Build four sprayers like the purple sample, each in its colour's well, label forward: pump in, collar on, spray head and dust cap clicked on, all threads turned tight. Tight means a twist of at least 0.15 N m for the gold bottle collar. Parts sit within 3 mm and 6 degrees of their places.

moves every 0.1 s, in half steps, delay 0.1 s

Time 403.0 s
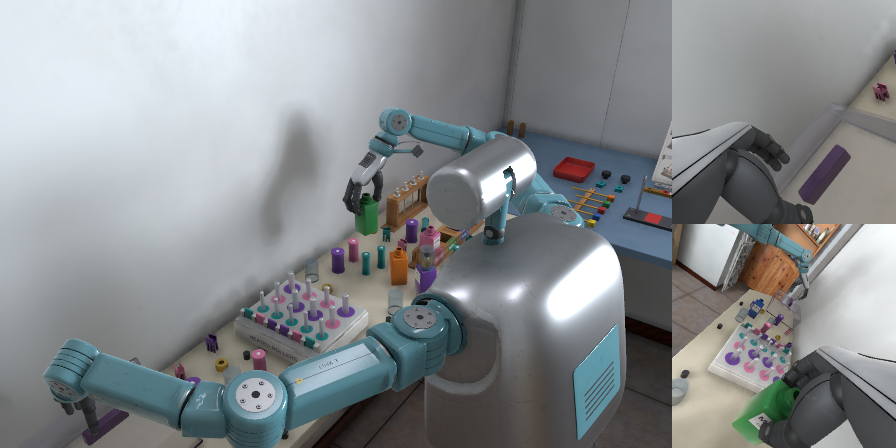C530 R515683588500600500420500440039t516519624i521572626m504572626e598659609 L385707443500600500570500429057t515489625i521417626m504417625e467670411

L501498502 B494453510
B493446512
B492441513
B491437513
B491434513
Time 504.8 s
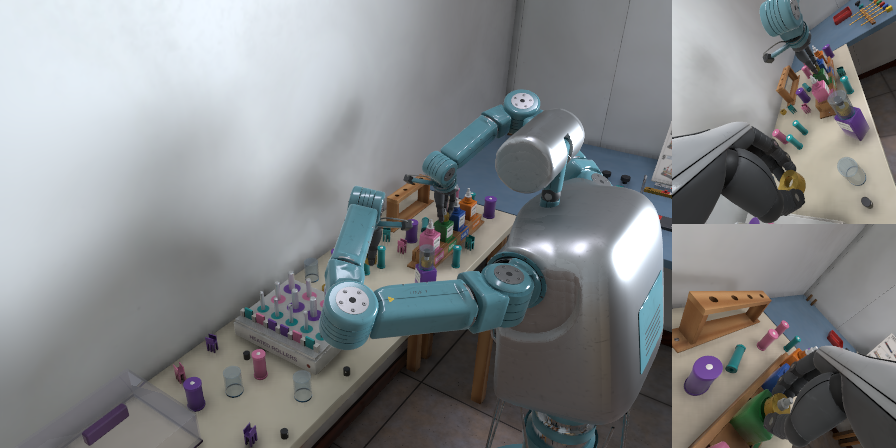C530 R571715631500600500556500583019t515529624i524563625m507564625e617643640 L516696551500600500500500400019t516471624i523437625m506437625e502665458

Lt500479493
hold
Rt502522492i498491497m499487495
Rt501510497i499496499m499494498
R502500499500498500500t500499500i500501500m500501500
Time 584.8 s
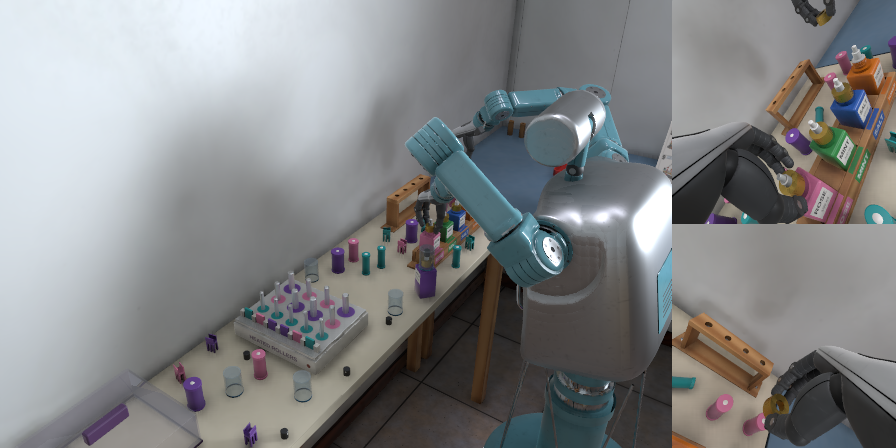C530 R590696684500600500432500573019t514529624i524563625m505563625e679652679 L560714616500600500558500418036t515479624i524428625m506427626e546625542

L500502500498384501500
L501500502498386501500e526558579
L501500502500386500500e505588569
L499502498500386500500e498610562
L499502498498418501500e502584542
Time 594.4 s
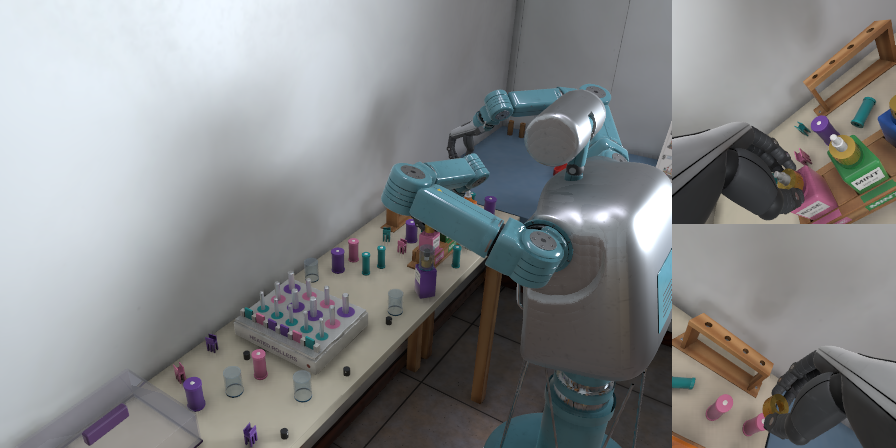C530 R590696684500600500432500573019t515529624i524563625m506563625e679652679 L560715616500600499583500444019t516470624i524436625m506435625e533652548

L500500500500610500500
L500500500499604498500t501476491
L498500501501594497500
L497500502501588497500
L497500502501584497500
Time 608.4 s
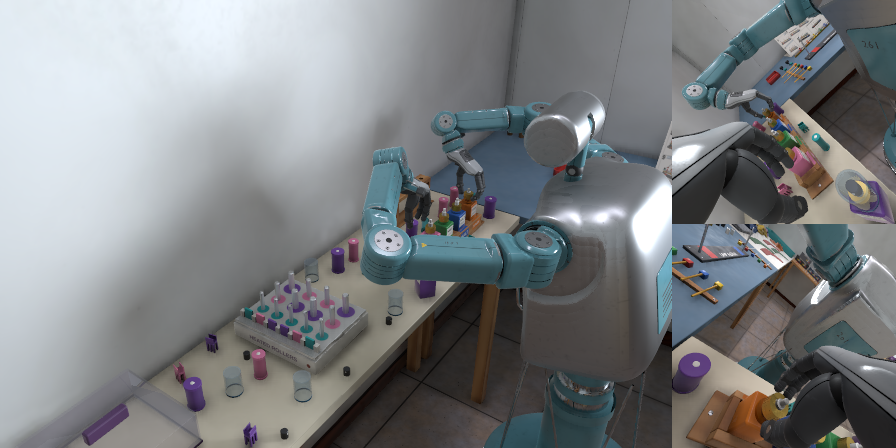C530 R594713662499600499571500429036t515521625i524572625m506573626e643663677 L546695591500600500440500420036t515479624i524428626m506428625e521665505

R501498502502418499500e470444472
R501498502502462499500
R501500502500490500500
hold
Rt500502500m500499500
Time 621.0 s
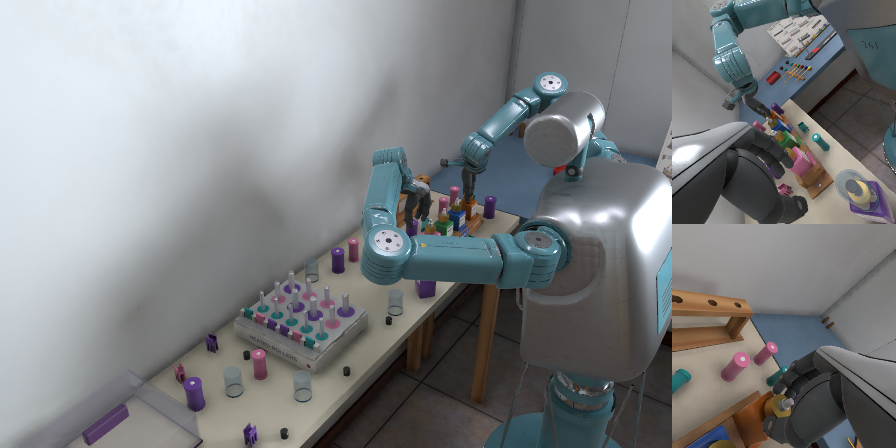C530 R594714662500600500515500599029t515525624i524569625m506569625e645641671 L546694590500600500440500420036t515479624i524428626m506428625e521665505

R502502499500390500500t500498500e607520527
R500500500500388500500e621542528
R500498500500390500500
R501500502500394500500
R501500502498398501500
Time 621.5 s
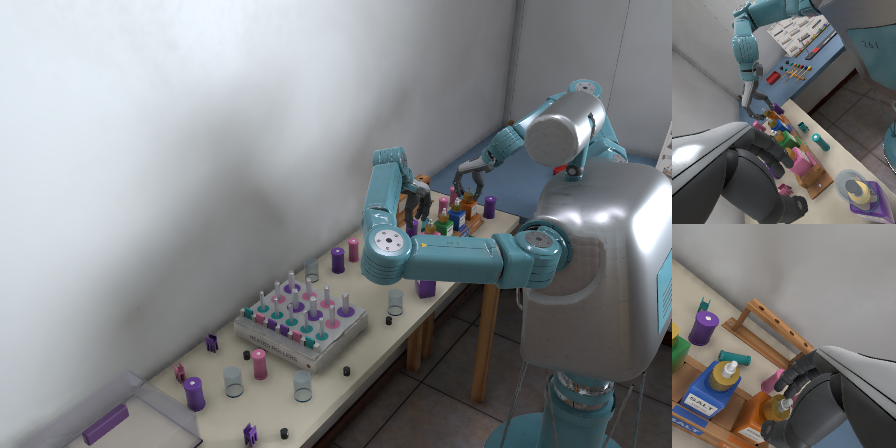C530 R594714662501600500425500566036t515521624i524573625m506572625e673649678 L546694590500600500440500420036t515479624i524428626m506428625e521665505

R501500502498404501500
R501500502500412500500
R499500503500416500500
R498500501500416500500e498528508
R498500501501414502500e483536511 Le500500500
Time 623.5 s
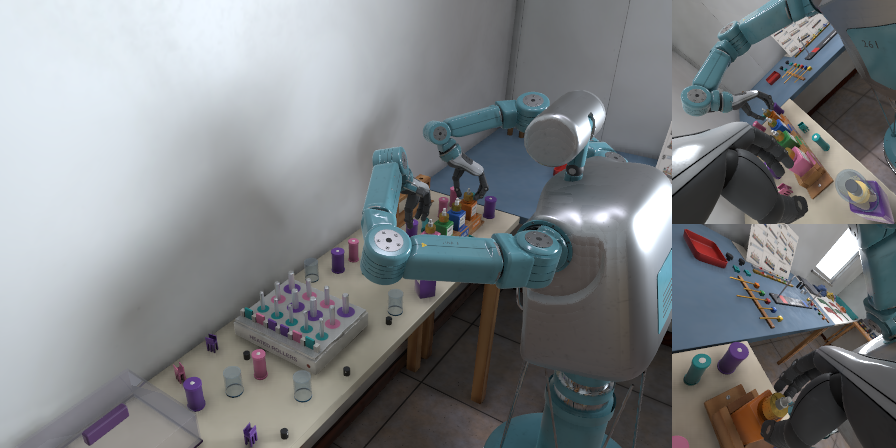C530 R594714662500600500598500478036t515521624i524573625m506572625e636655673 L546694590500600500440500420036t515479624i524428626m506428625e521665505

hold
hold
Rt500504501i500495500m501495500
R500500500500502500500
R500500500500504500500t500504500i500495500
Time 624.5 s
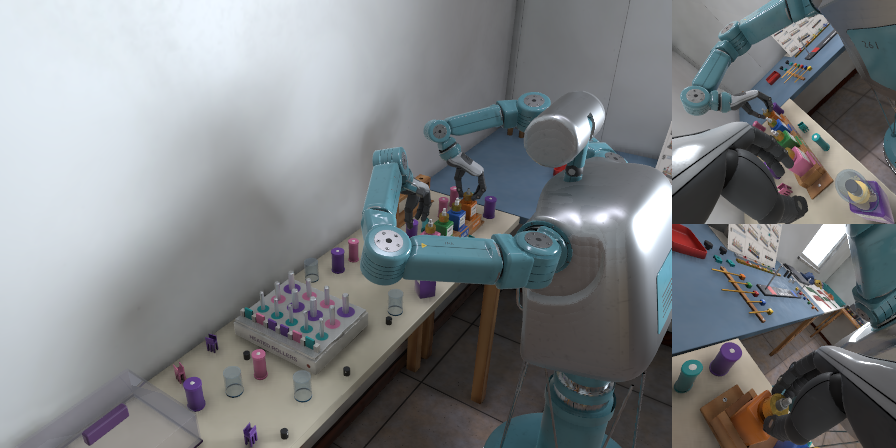C530 R594714662500600500590500457022t514527625i525564626m507564626e637656674 L546695590500600500440500420036t515479624i524428626m506428625e521665505

R500502500500606500500t503522493i498491497m499491496e558504522
R499502503500610500500t504528489i498487495m499488494
R500500500500610500500t504526490e586502522
R500500500500610500500t504526490i498486495m499487494
R502500499500610500500e601496512
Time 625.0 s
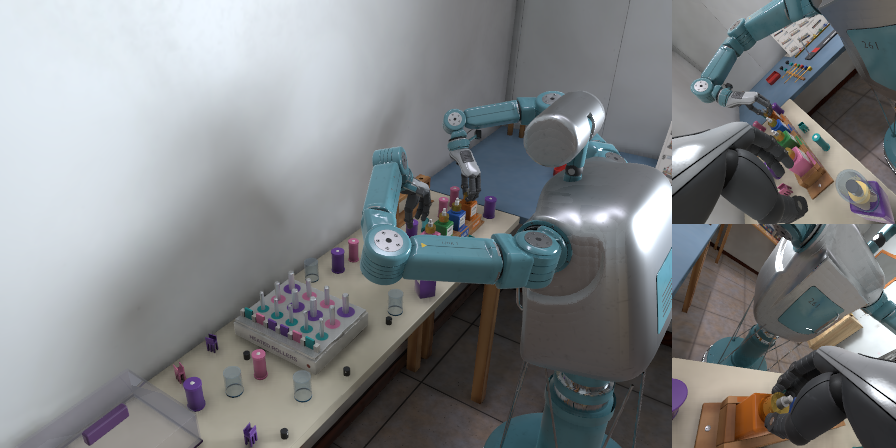C530 R594715662500600501515501401019t515530624i524564625m506564625e652657679 L546694590500600500440500420036t515479624i524428626m506428625e521665505

R500500500498610501500m500487495
R500500500498612501500
R500500500500612500500
R500500500500604500500
R499500498499592503500
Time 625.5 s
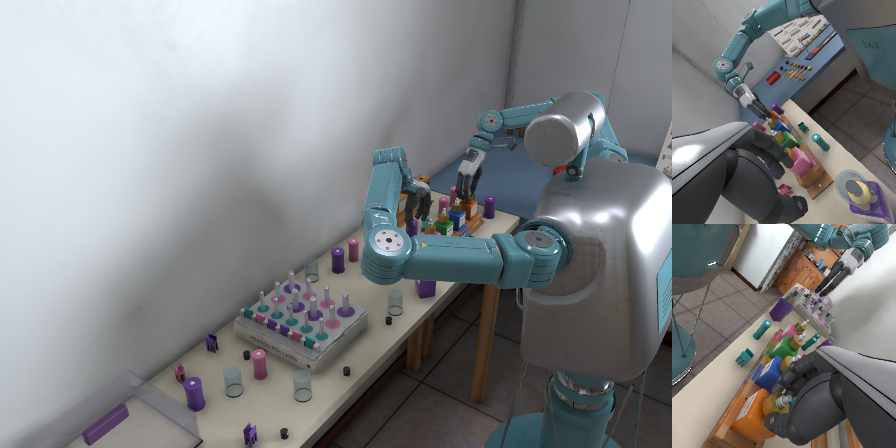C530 R594715662501600501424501435019t515530624i525564625m507564625e678657680 L546694590500600500440500420036t515479624i524428626m506428625e521665505

R499500498499584503500
R502500499500582500500e524502493
R500500500499580498500e510514501
R500502500499582498500e494518506
R498502501500590500500e475520509 Le500500500
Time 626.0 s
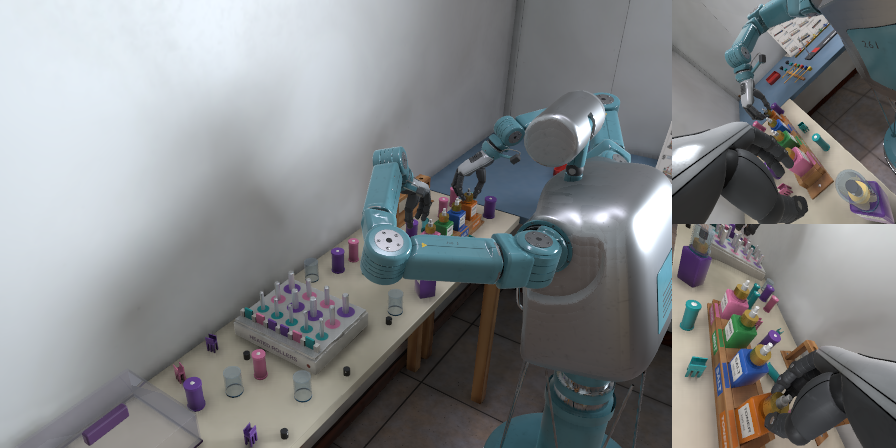C530 R594715662501600500400501504019t515530624i525564625m507564625e688658678 L546694590500600500440500420036t515479624i524428626m506428625e521665505

R498500501501598502500
R498500501501604502500
R498500501500610500500
R497500499500612500500
R498500501502612499500e375464489
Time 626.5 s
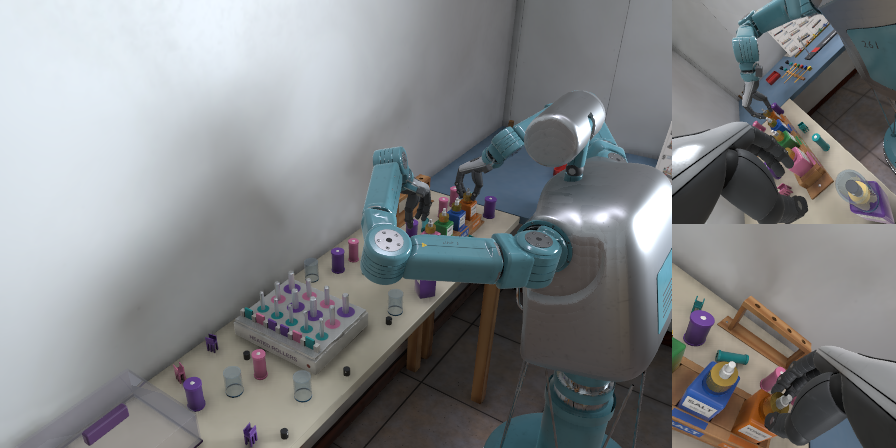C530 R594715662500600499443500582019t515530624i525564625m507564625e673657681 L546694590500600500440500420036t515479624i524428626m506428625e521665505

R500502500501612497500e382462477
R500502500501610497500e395454464 Le500498500
R500500500502594499500e418458463
R500500500502572499500e442464467
R500498500499550498500t510526491m499485494e463470474
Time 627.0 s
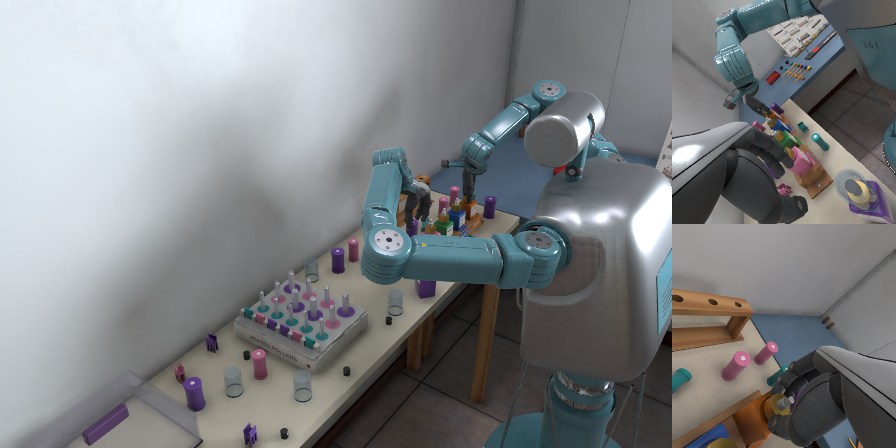C530 R594715662499600500530500595018t509530623i525562625m507565625e646647675 L546695590500600500440500420036t515479624i524428626m506428625e521665505

R500498500499534498500
R498500501500522500500t514525491i496487496m498485493
R500500500500514500500
R500498500500508500500t516526491
R500498500500508500500
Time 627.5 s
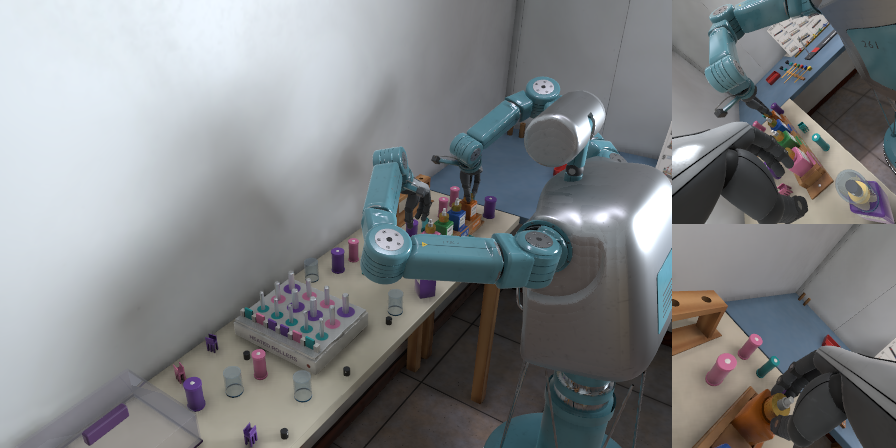C530 R594715662500600500552500586017t507531623i525562625m506564625e641644671 L546694590500600500440500420036t515479624i524428626m506428625e521664505

R500500500500500500500t517526490m500486494
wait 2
Rt518526490i497486495
hold
Rt513519494i497490497m499490496 Lt500496500i500504500m500502501
Rt503506499i499497499m500497499 Lt500495500i500505500m500504501
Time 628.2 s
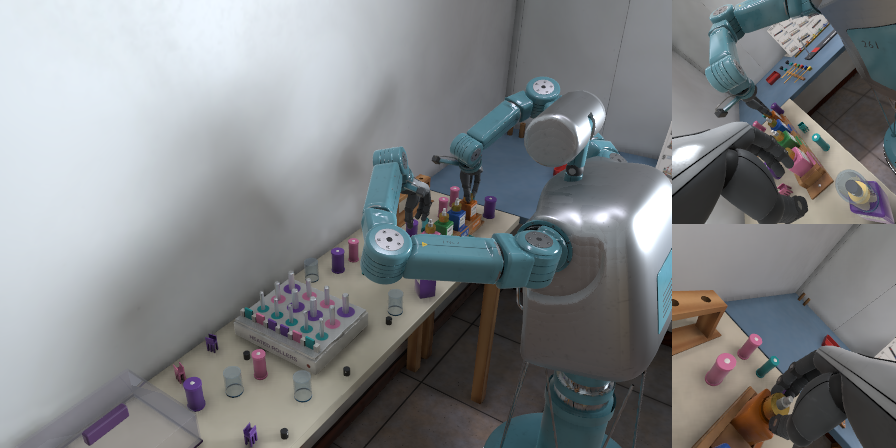C530 R594715662500600500551500586018t510530624i525563625m506563625e641644671 L546694590500600500440500420036t515479624i524428626m506428625e521664505

Rt499500500i500501500m500501500
Rt499499500i500501500 Lt500496499m500502499
R500494500500502500500t500499500i500502500m500502500 L498502497t501488498i499506499m500505498
R500466500t501498500i500502500m500502500e508466487 L490504481500498500500t499500500i501500500m500501500
R500440500500494500500t502494500i500506500m500506500e518448481 L477508462500494500500t500503501i500499500
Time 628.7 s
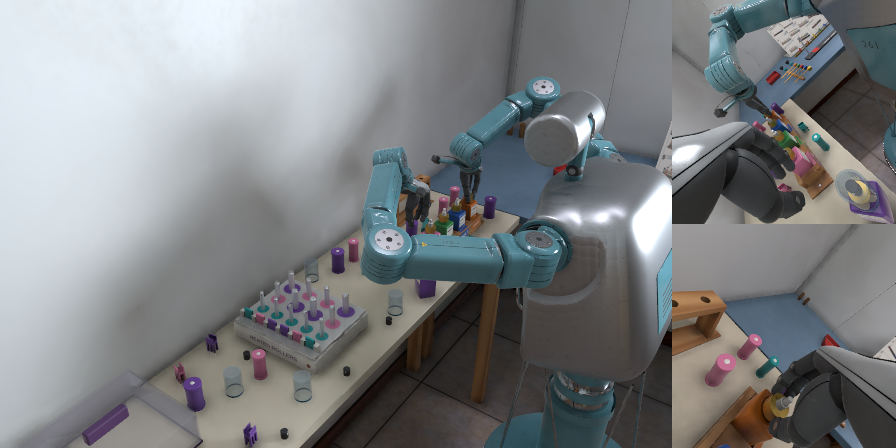C530 R594715662500600500552500585022t508528624i525565626m506565625e641644671 L546695590500600500440500420023t516471624i523434625m506432625e521664504

R503442498500472500500t505492500i499507500m500506500 L462514436500488500500t499506501
R508462497499452498500t505494500 L450520418500484500500
R508476497500440500500 L445522409500482500500
R506480498500438500500t503500500 L443522406500480500500
R506482498500438500500e559500513 L441522404500476500500
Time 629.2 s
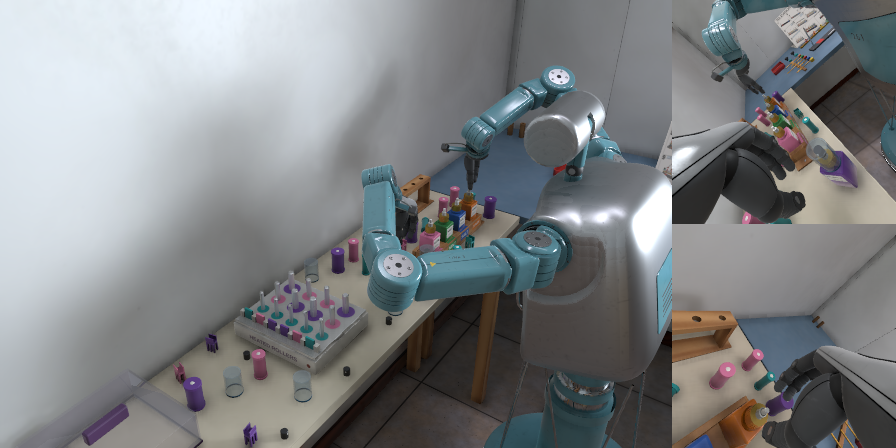C530 R595703661500600500524500597036t513521624i524573626m506572625e650636670 L535699573500600500450500414026t515474624i524433625m506433625e525669485

R504484499500436500500e563510516 L443522403497474499500
R506484498500436500500e567526521 L443522403497472499500
R506486501500438500500e570530518 L441524404500472500500
R506484501500438500500e571528513 L441522404500470500500
R506482498500440500500e570526509 L441522404498470501500
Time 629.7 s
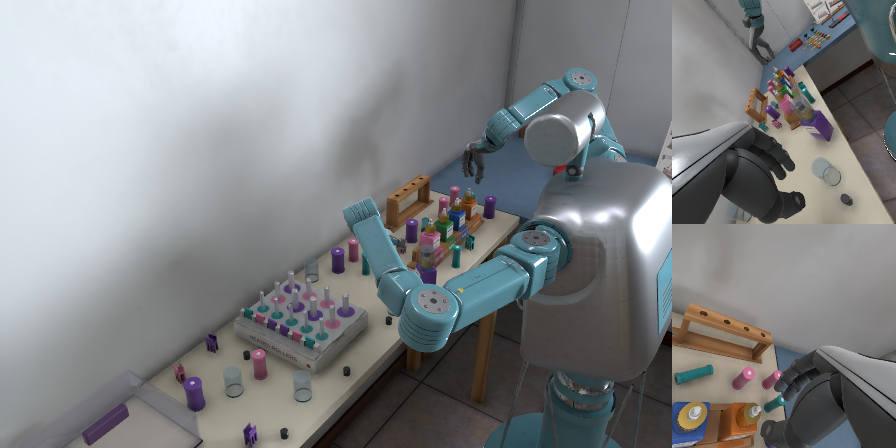C530 R596699661500600500467500594036t515521624i524573626m506572625e667640675 L520705547500600501472500404026t515474624i524433625m506433625e538671461

R506482498500448500500e561524505 L441522404498470501500
R506484498499458498500e545524503 L441522404498468501500
R502490499499476498500 L441522404500468500500
L441522404500468500500
R500500500500500500500 L441522404498470501500
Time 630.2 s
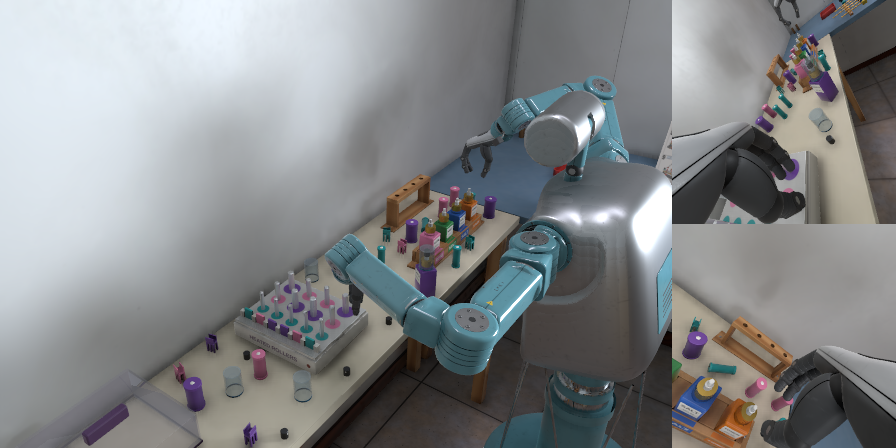C530 R598694661500600500432500573036t515521624i524573626m506572625e680646676 L505710522500600500500500400026t515474624i524433625m506433625e552671449

L443522406498470501500e523504485
L443522406500470500500
L441522404500472500500
L443524403498474501500
L443522406498474501500
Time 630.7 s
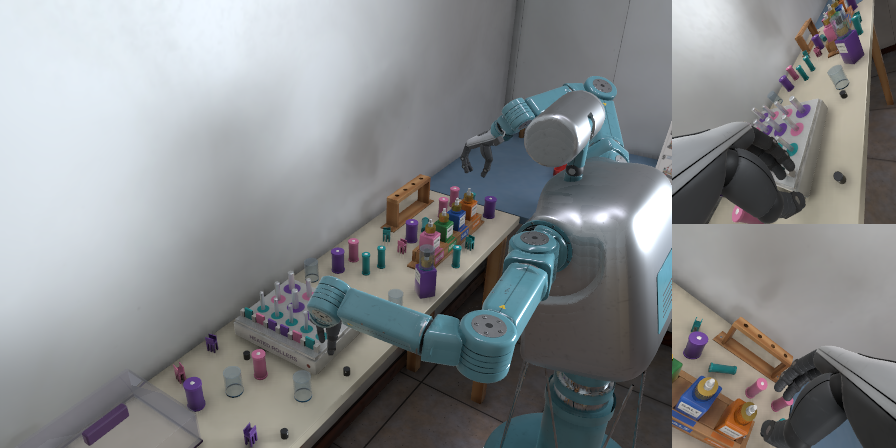C530 R598694661500600500432500573036t515521624i524573626m506572625e681646676 L490716496500600501527501404026t515474624i524433625m506433625e558672445

L443522406498476501500
L441524404498478501500
L441524404498480501500
L447528413498484501500
L462542439
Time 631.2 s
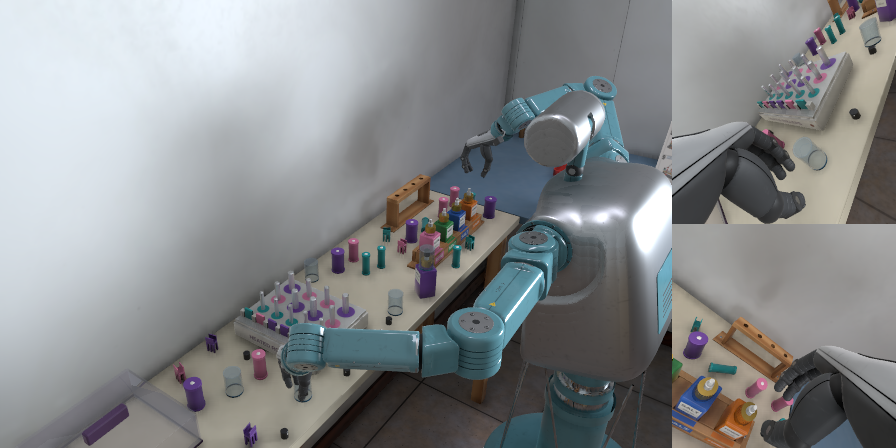C530 R598694661500600500432500573036t515521624i524573626m506572625e681646676 L474722470500600500547500412026t515474624i524433625m506433625e553672448

L478548467
L491532487
L498512497
hold
hold
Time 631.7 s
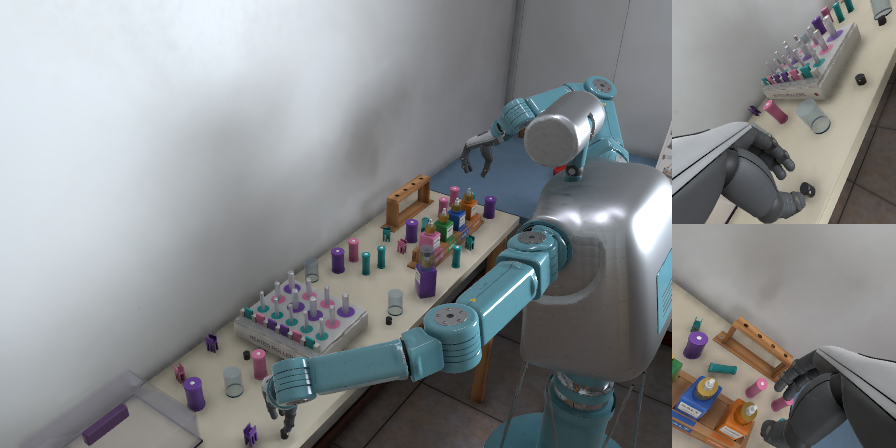C530 R598694661500600500432500573036t515521624i524573626m506572625e681646676 L469731461500600500550500413026t515474624i524433625m506433625e546674453

L498500501500498500500
hold
L501512502
L503530501
L503542501
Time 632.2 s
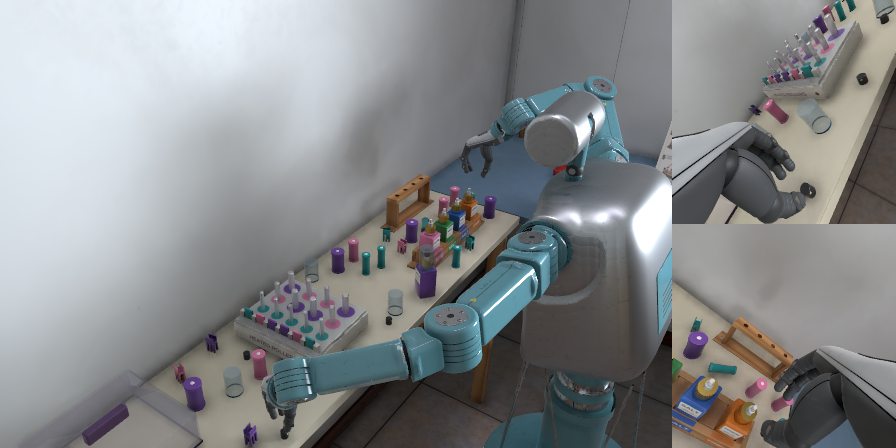C530 R598694661500600500432500573036t515521624i524573626m506572625e681646676 L469732462499600500551500414026t515474624i524433625m506433625e547674453

L500540500
L500528500
hold
hold
Lt500499500i500501500m500501500
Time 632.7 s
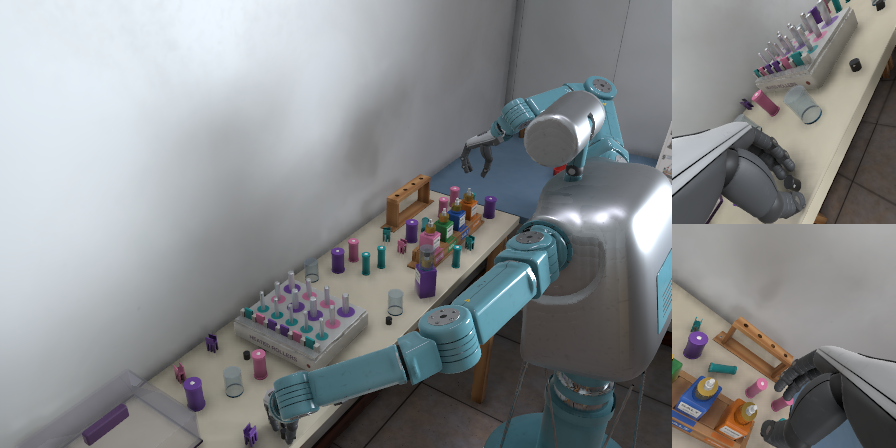C530 R598694661500600500432500573036t515521624i524573626m506572625e681646676 L469740462500600500551500414026t515474624i524433625m506433625e545675454

Lt500494500i500505500m500505500
hold
Lt500495500i500505500m500505500
Lt500496500i500505500m500505500
Lt500496500i500505500m500505500
Lt500496500i500505500m500505500
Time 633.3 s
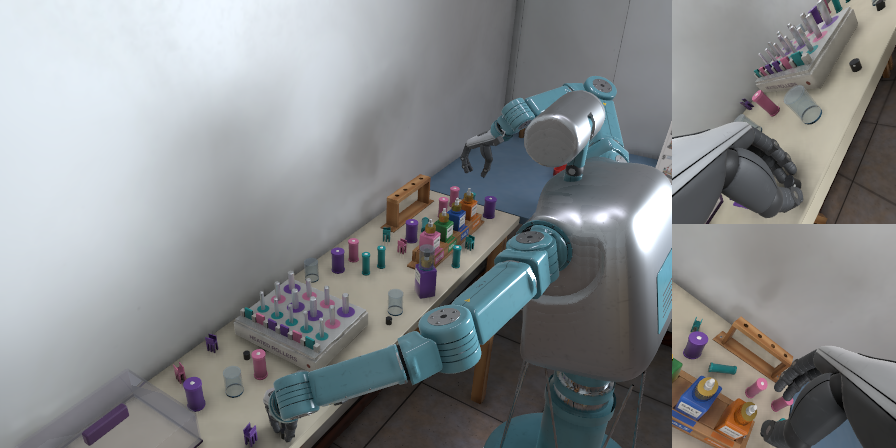C530 R598694661500600500432500573036t515521624i524573626m506572625e681646676 L469739462500600500551500414014t515468624i524439626m506439626e545675454

Lt500501500i500506500m500506500
Lt500494498i500503499m500503498
Lt501485495i499506497m500505496
Lt503475491i498508496m500508495
L502480503t503476491i498510496
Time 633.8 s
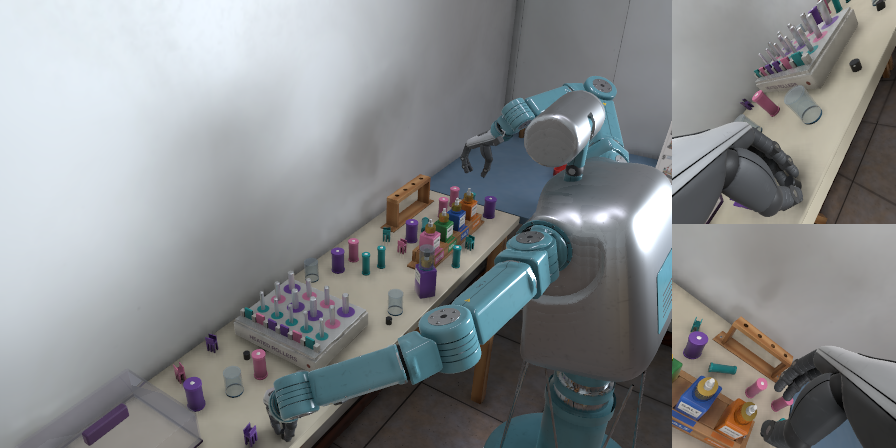C530 R598694661500600500432500573036t515521624i524573626m506572625e681646676 L469739462499600500551500414008t515466624i524443625m506443625e545675454

L504446507m499510495
L513422523i497512496m499511495
L526418543
L539434566i497512495e548494464
L550458582
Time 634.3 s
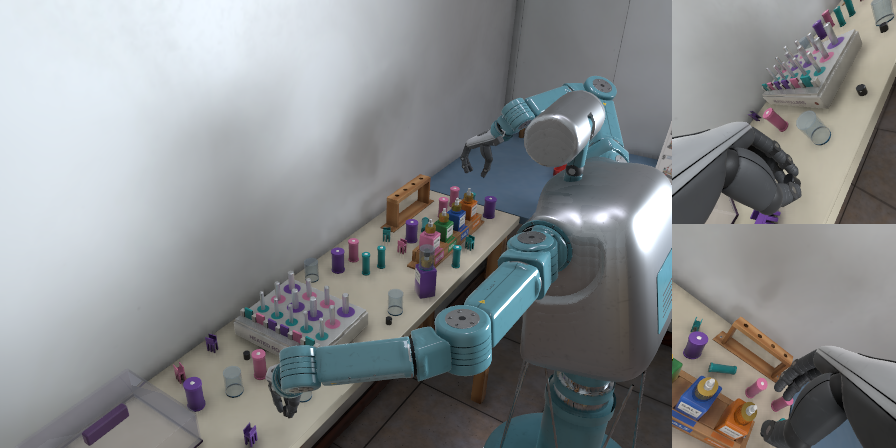C530 R598694661500600500432500573036t515521624i524573626m506572625e681646676 L472726467499600500551500414006t516464624i524442626m506443625e552672449

L555476593
L557484597
L558486598
L557488597
L557486597
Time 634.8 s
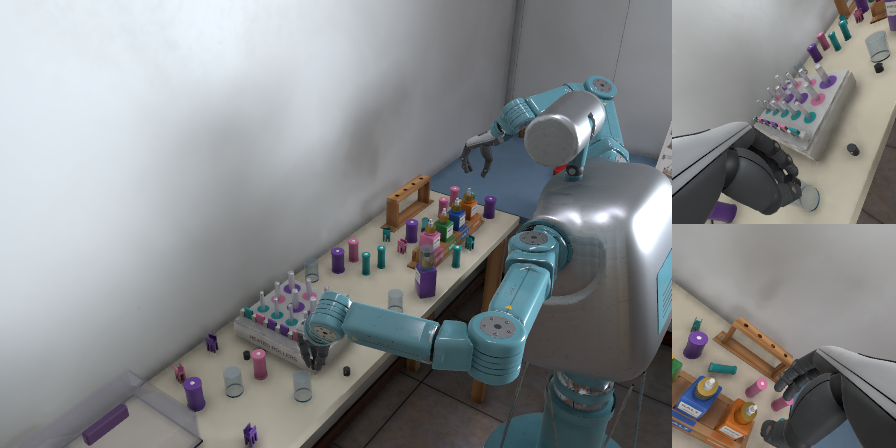C530 R598694661500600500432500573036t515521624i524573626m506572625e681646676 L486718490499600499551500414006t516464624i524443625m506443625e562671443

L557486597
L557486597e492504503
L557488597
L556486595
L557488594
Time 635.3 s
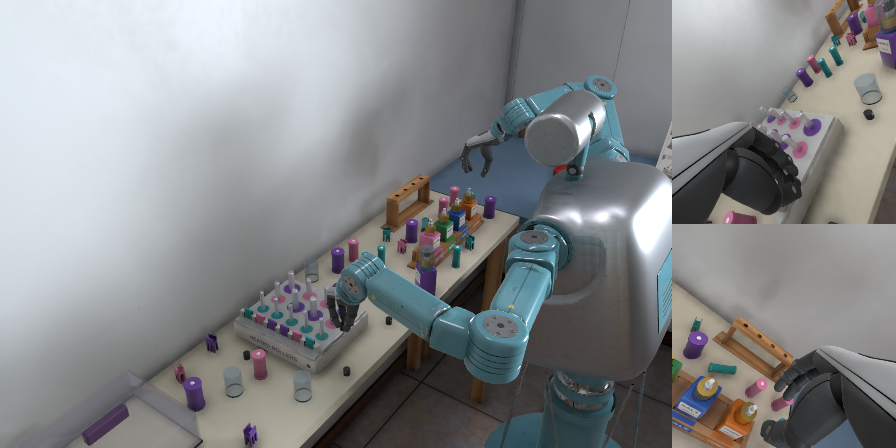C530 R598694661500600500432500573036t515521624i524573626m506572625e681645676 L501714516499600499551500414006t516464624i524443625m506443625e561670443

L557486597
L557486597
L556486595502500499500
L556486595
L557486597
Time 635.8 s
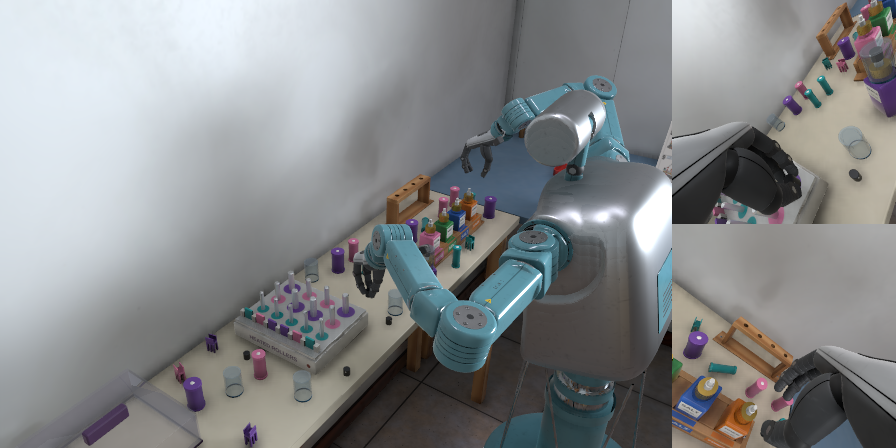C530 R598694661500600500432500573036t515521624i524573626m506572625e681645676 L516711541499600499551500414006t516464624i524443625m506443625e549671451

L557486597502500499500
L556488595
L556488595e432500607
L556486595t501479491m500510495e440494619
L556484595e450490624
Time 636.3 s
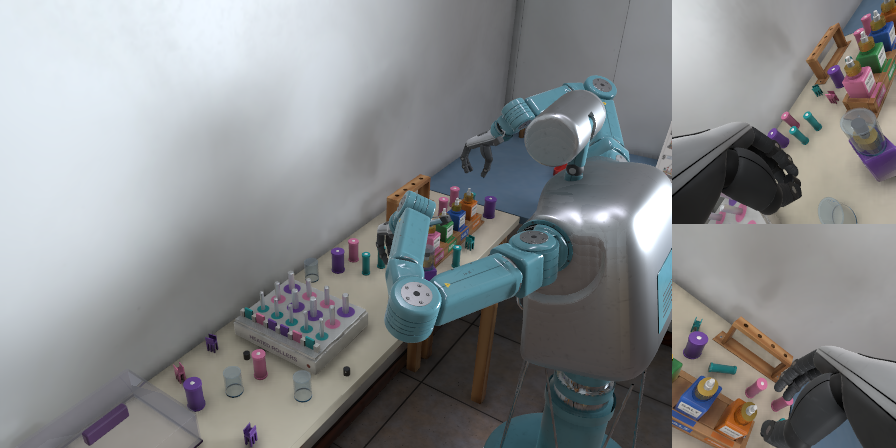C530 R598694661500600500432500573036t515521624i524573626m506572625e680646676 L531708567500600500551500414006t516464624i524443625m506443625e529673475

L559486596e462486628
L559486596
L557488597
L556488595
L557486594
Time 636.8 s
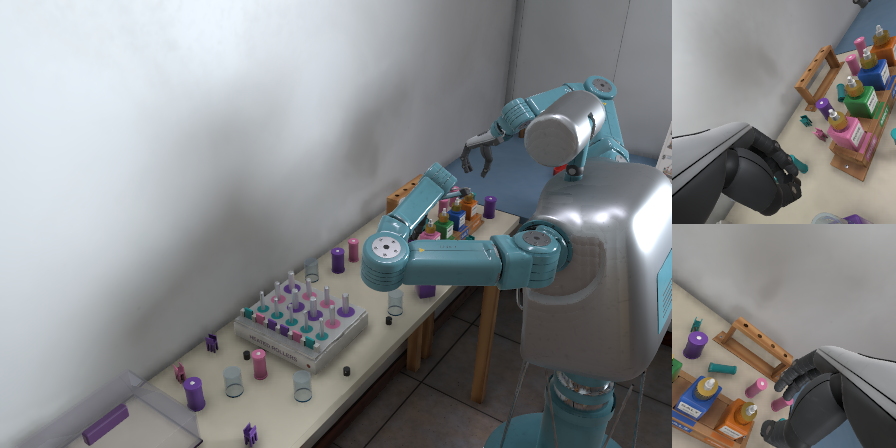C530 R598694661500600500432500573036t515521624i524573626m506572625e680646676 L545704592500600500551500414006t516464624i524443625m507443625e520669509

L557486594
L550496582e525486596
L536510562e521496568
L522512536e514502539
L509508513
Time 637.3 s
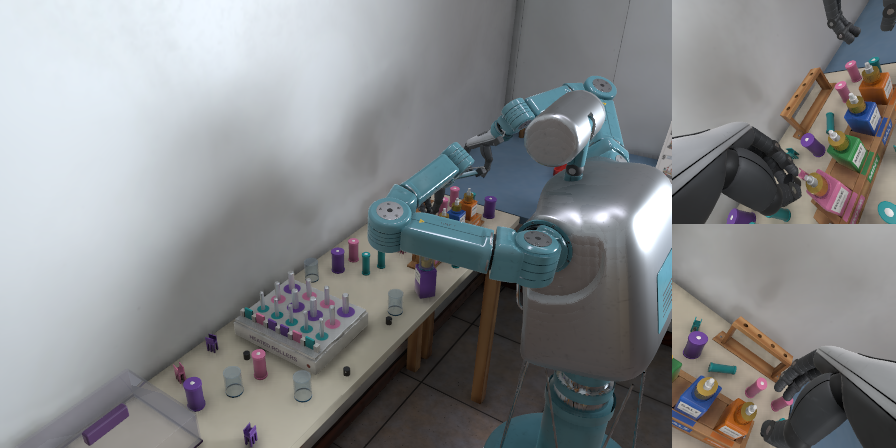C530 R598694661500600500432500573036t515521624i524573626m506572625e680646676 L559702614500600500551500414006t516464624i524443625m507443625e525666537

L501502502
hold
hold
L500502500503500501500
L502506496508500504500
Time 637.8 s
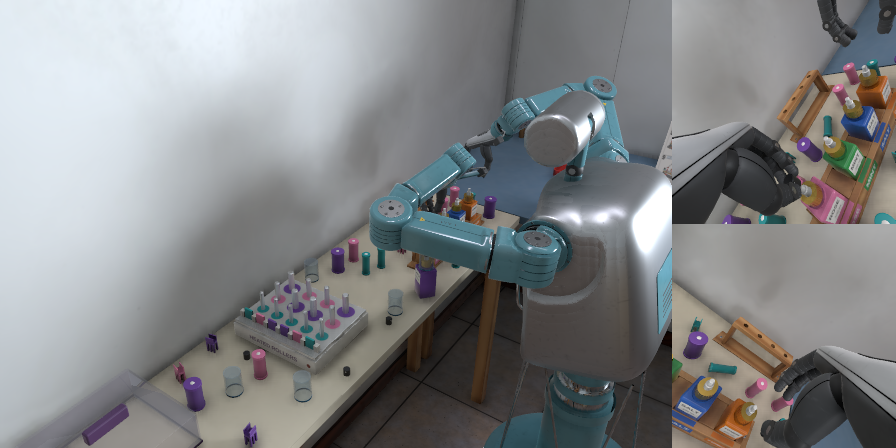C530 R598694661500600500432500573036t515521624i524573626m506572625e681646676 L560703616500600500551500414006t516464624i524443625m507443625e526667539

L502510496508500504500
L501510497
L500508500
L500508500
L500508500
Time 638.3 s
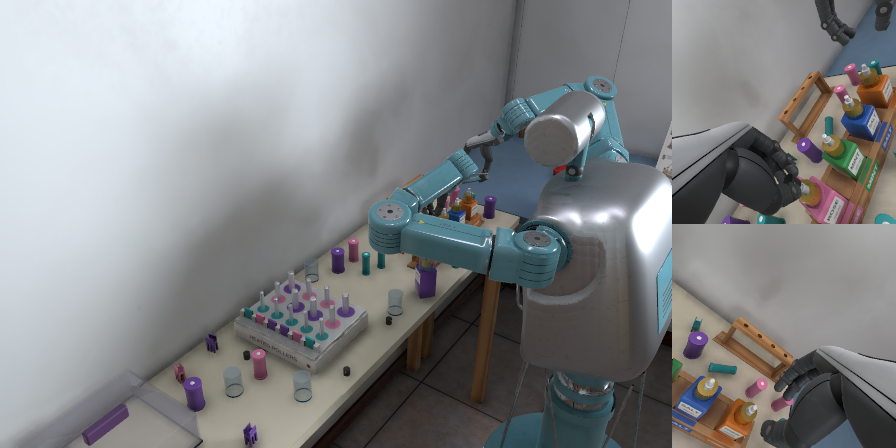C530 R598694661500600500432500573036t515521624i524573626m506572625e681646676 L560705616498600504551505414006t516464624i524443625m507443625e525668538

L500510500
L500512500
L500512500
L500512500
L500514500
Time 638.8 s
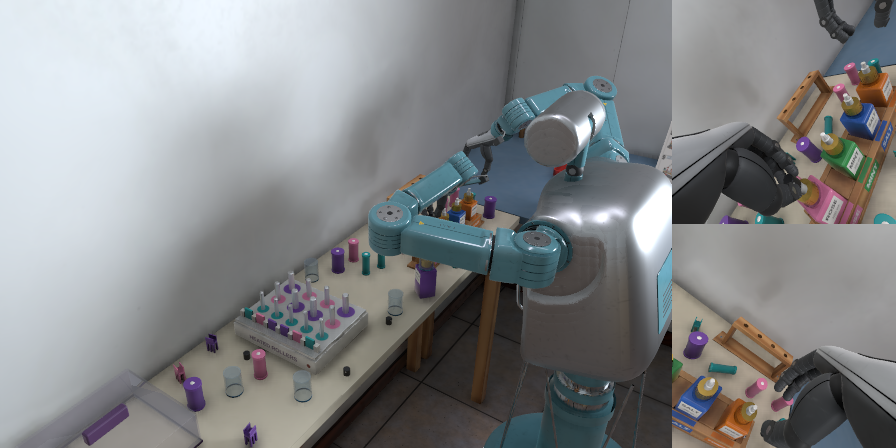C530 R598694661500600500432500573036t515521624i524573626m506572625e681646676 L560707616498600505551505414006t516464624i524443625m507443625e525669537

L502510499t501479492m499509496
L502504499
L500496500
R500500500 L500488500
L500486500
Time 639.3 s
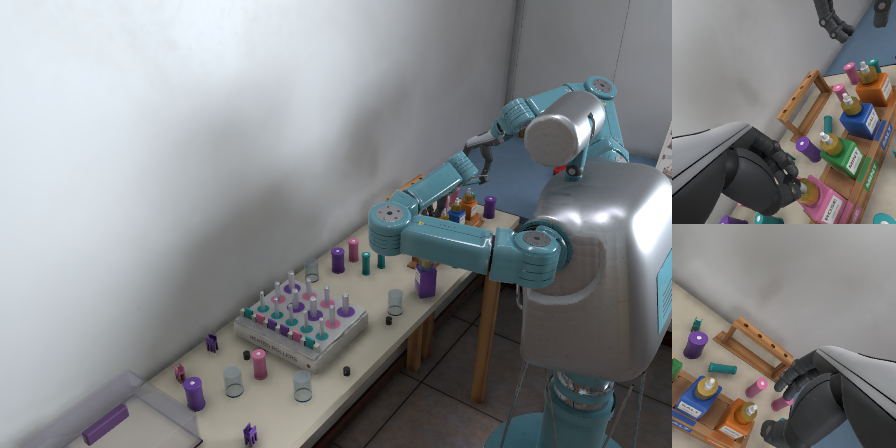C530 R598694661500600500432500573036t515521624i524573626m506572625e681646676 L560707616498600504551505414006t515464624i524443625m506443625e525669538

hold
hold
hold
L500510500
L500516500
